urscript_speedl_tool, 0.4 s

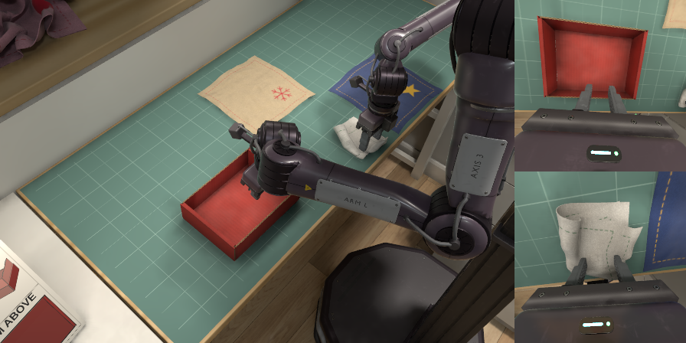R 323 963 855, 0 100 0, 70 0 71, 50. L 34 861 622, -10 97 20, 67 -8 73, 30. Base. Camera 979, 2 79 61, 100 -3 0

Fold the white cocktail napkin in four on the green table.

speedl(in_tool([0.014, 0.001, -0.002, 0.00, 0.00, 0.00]), a=5) # right
rq_move(138) # right
speedl(in_tool([0.000, 0.000, 0.000, 0.00, 0.00, 0.00]), a=5) # left
rq_move(185) # left
set_base([0.000, 0.000, 0.000])
